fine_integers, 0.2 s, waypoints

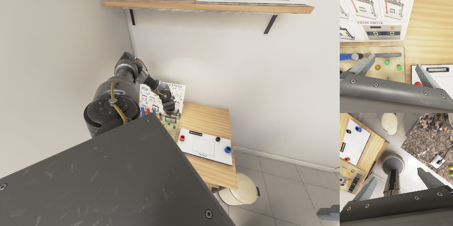R 351 -160 536, 0 0 -100, 0 -100 0, 110. L 431 557 140, 32 17 -93, 48 -88 0, 110. Base. Head 58 49. Camera 92 67 835, 35 56 -75, 85 -53 0
35131,-16003,53613,-31405,-5,2,11000,43107,55674,14004,-29073,-7459,-5449,11000,0,0,0,10083,8483

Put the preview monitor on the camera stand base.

35172,-15978,53597,-31404,-4,7,11000,43414,57930,12472,-28062,-9605,-5545,11000,-1,0,6,10065,8487
